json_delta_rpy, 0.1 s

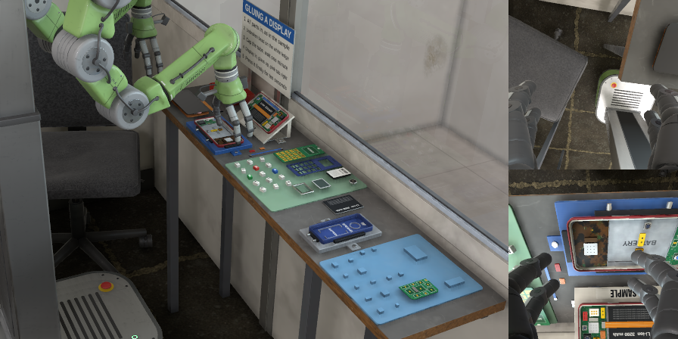R 441 -124 49, 17 0 -99, 0 100 0, 92, tips 18 -56 147, 18 52 147, -18 52 146, -18 -52 146. L 352 314 78, 0 0 -100, 12 -99 0, 126, tips 18 74 147, 18 -74 147, -18 -74 147, -18 74 147. Base. Camera -406 -1742 961, 43 76 -49, 88 -47 5

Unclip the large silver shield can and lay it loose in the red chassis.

{"right": {"grip": 0.60, "thumb": {"thumb_x": 0.0, "thumb_y": 3.0, "thumb_z": 0.2}, "index": {"index_x": 0.0, "index_y": -3.8, "index_z": 0.1}, "middle": {"middle_x": 0.0, "middle_y": -3.1, "middle_z": 0.1}, "ring": {"ring_x": 0.0, "ring_y": 3.1, "ring_z": 0.1}}}
